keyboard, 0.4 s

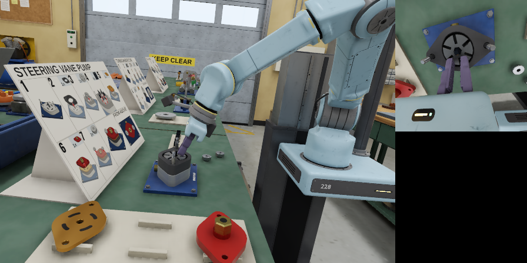R -15 227 625, -40 92 0, 1 0 100, 13. Camera 312, 3 28 96, 100 -9 0

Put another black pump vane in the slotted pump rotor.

> a7 r25 w58
